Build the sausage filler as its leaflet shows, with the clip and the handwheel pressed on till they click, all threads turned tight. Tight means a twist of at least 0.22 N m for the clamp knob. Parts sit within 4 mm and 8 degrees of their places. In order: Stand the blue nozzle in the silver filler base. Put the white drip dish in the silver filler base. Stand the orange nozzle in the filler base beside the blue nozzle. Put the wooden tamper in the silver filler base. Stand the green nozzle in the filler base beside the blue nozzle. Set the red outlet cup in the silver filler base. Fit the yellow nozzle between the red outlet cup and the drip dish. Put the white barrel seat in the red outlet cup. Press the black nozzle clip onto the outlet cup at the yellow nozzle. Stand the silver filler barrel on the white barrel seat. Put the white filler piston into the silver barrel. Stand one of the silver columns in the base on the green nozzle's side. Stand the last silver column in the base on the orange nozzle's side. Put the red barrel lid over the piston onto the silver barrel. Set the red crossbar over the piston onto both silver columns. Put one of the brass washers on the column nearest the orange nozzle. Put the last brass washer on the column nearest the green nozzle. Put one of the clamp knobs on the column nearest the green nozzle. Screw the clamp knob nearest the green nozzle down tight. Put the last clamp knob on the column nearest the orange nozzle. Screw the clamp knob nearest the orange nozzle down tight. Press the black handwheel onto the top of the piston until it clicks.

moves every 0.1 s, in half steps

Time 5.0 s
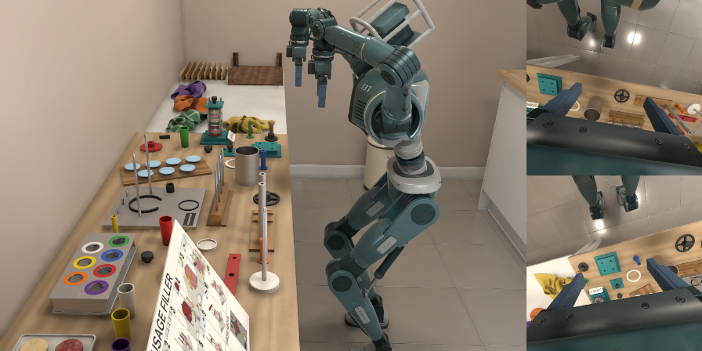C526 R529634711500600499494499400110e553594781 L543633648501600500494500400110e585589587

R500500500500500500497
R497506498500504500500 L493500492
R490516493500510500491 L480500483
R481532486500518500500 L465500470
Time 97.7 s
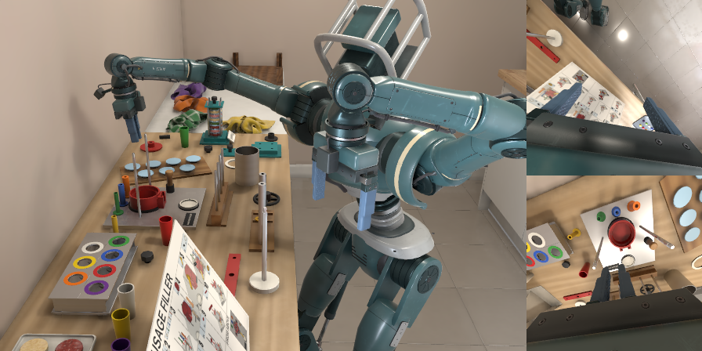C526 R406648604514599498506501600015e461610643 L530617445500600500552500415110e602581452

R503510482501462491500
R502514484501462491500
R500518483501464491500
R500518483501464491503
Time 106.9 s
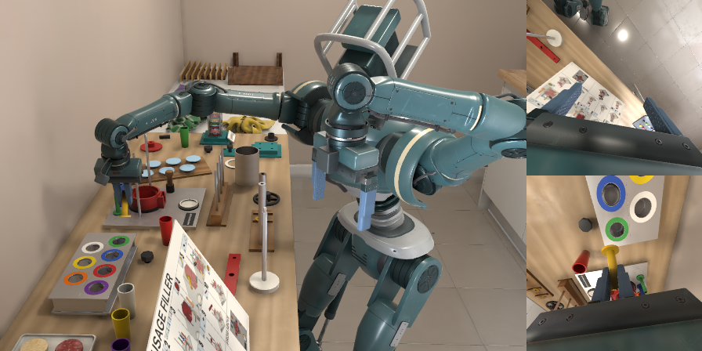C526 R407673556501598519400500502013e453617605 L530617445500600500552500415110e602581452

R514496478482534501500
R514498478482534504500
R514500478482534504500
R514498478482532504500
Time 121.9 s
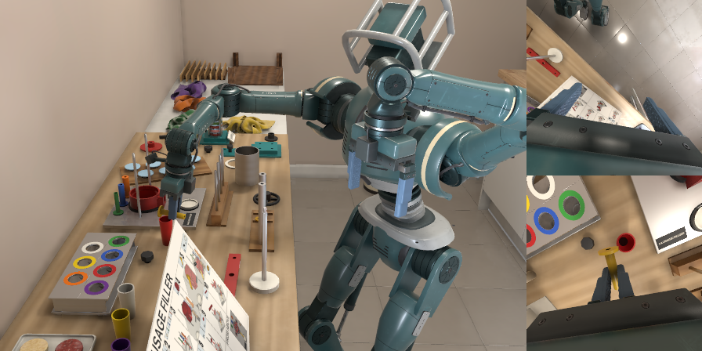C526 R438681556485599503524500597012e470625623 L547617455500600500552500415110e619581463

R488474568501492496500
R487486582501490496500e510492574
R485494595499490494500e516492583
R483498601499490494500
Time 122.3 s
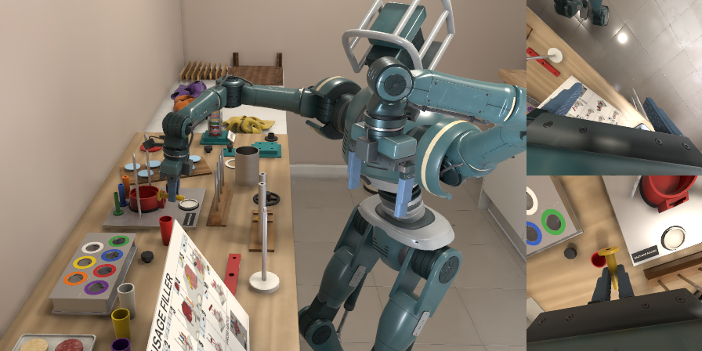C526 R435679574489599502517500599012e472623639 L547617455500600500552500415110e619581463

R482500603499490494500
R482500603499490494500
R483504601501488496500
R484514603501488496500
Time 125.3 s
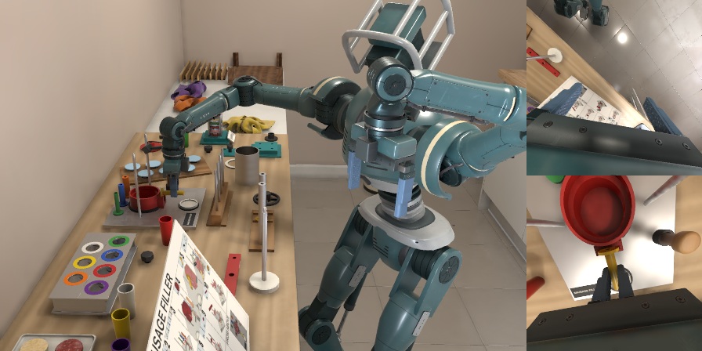C526 R429697613496600500502500600012e483630665 L547617455500600500552500415110e619581463

R500510500
R500510500
R500510500
R500510500
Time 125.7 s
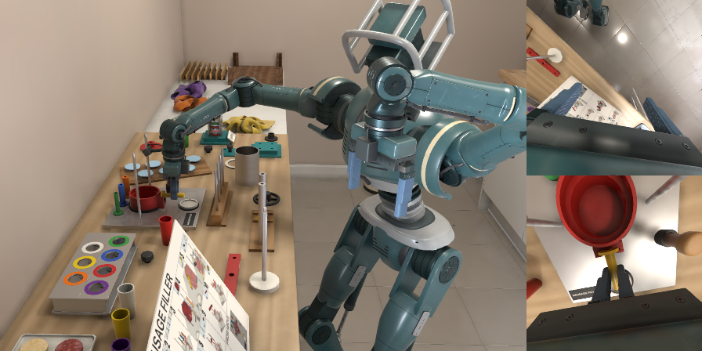C526 R429700613495600500502500600012e483630665 L547617455500600500552500415110e619581463

R500510500
R500510500
R500510500
R502510501
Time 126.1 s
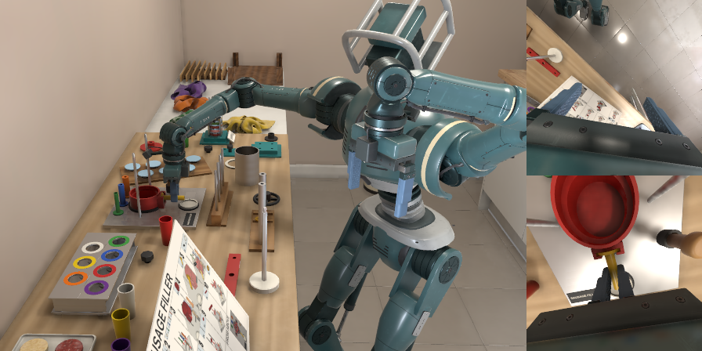C526 R429702613495600500502500600012e483631665 L547617455500600500552500415110e619581463

R502510501
R500510500
R500510500
hold
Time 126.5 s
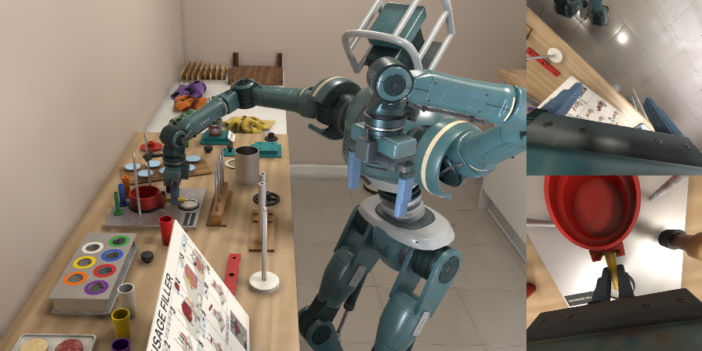C526 R429704613495600500502500600012e483632665 L547617455500600500552500415110e619581463

hold
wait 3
R502502501
hold
hold
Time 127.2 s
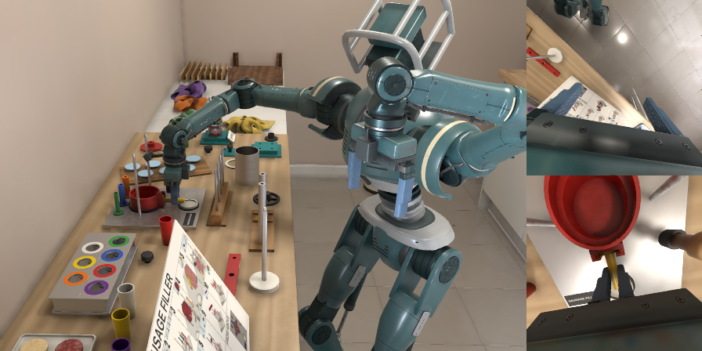C526 R429704613495600500502500600012e483632665 L547617455500600500552500415110e619581463

R500500500500500500514
hold
R500500500
hold
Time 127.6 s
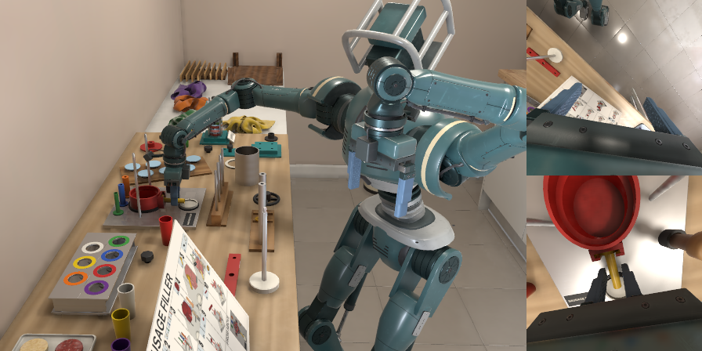C526 R429704613495600500502500600026e483632665 L547617455500600500552500415110e619581463

R500492500
R500476500
R500452500500498500500e502480507
R500428497500494500500
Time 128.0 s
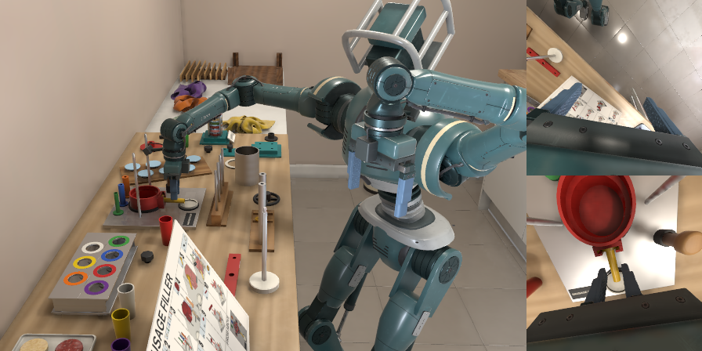C526 R429697613495600500501500600026e484630666 L547617455500600500552500415110e619581463

R502412494500488497497
R503410490501480496500
R503426490501478496500
R501450491500484497500
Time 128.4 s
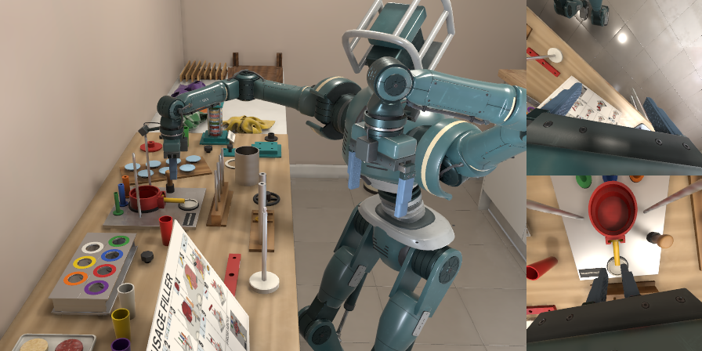C526 R429679611497600499488500599023e484625665 L547617455500600500552500415110e619581463

R502472494501490498500
hold
R500498500
hold
hold
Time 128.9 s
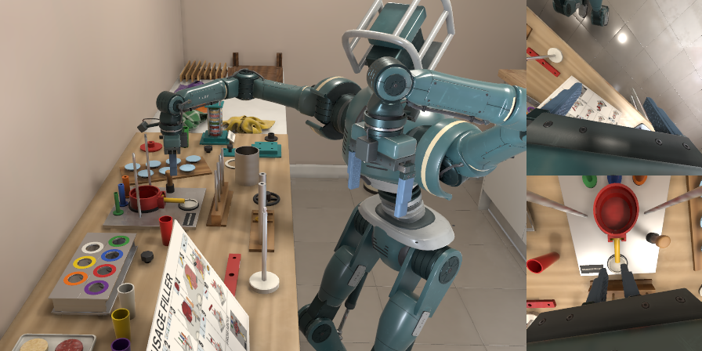C526 R430677611498600500485500599023e483625665 L547617455500600500552500415110e619581463

B498498496
B491493484
B481486468
B472480452
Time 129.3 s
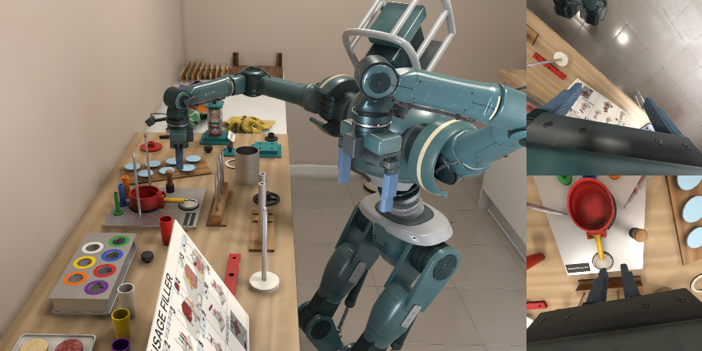C526 R434677627498600500491499600023e489625674 L541617464500600501546500411110e616581466

B465476441
B461473433
B460472431
B462473434
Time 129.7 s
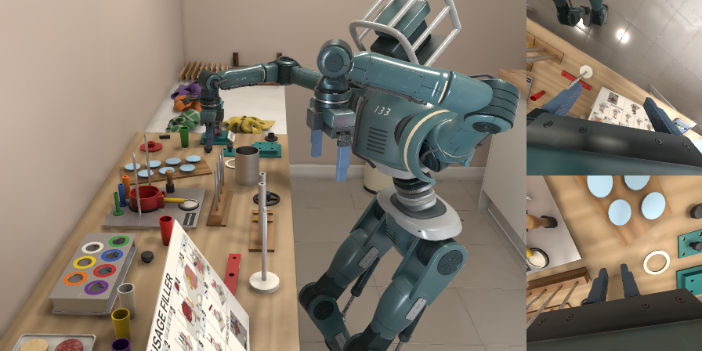C526 R456677675498600500511500599023e517625709 L528616494500600500528500404110e602581481

B466477442
B474482455
B483488470
R498500496500500500500 B493495487
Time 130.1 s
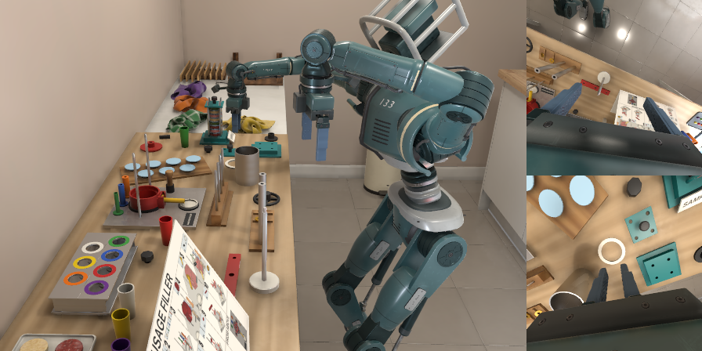C526 R474677702498600500523500597023e543625731 L524616514500600500516500401110e594581493

hold
hold
hold
hold
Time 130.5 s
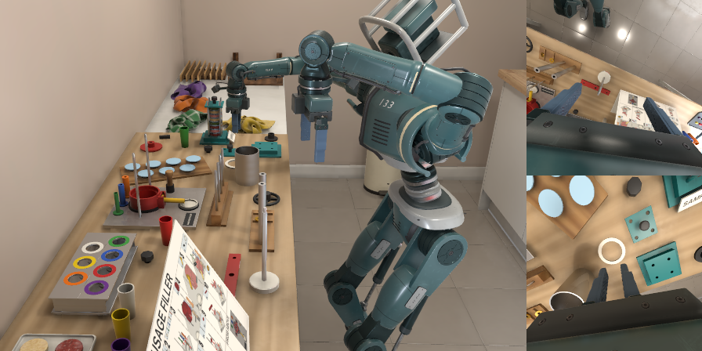C526 R473677701498600500523500597023e543625731 L524617513500600500516500401110e594581493

hold
hold
hold
R500518497500496500500
R499540494500490497500
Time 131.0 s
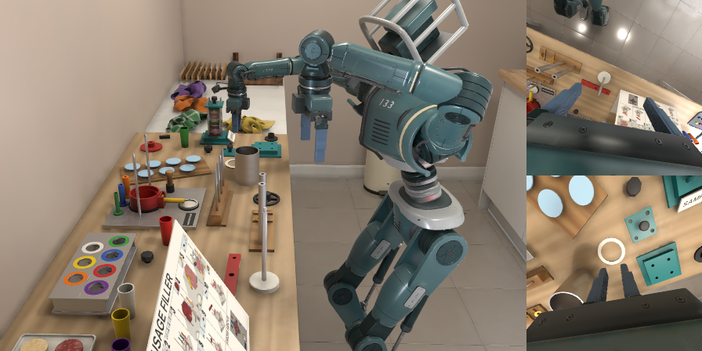C526 R473678701497600500522500597023e543625731 L524617513500600500516500401110e594581493

R498564493500482497500
R498576493500478497500
R500564493500482497500
R499540494500488500500
